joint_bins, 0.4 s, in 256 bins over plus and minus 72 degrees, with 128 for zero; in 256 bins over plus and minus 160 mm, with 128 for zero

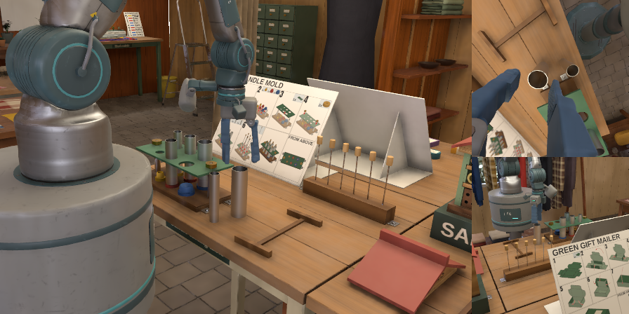R joints -29 31 128 0 21 -41, 393 201 153, -1 0 -100, -94 35 1, 53. Torso joints 283. Base. Camera 60 -791 522, 31 89 -33, 95 -32 3

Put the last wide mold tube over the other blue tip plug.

128 130 128 128 126 128 149 128 128 128 128
